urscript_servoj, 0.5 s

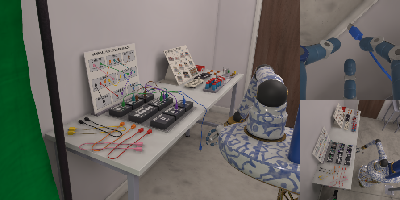R joints 79 84 15 84 60 28 -158, 388 -371 579, 61 18 -77, 70 33 63, 31, tips 0 -24 146, 20 12 147, -20 12 147. Torso joints 509. Base. Camera -9 1022 1375, 49 -80 -34, -85 -52 0
servoj([1.3851, 1.4667, 0.2694, 1.4652, 1.0541, 0.4914, -2.7578])
rq_move(199)
set_thumb([0.000, -0.024, 0.146])
set_index([0.020, 0.012, 0.147])
set_middle([-0.020, 0.012, 0.147])
set_torso([0.509])
set_base([0.000, 0.000, 0.0000])

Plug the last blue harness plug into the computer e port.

servoj([1.3195, 1.5861, 0.2782, 1.3266, 1.0441, 0.5158, -2.7086])
set_thumb([0.000, -0.024, 0.147])
set_base([0.000, 0.000, -0.0002])
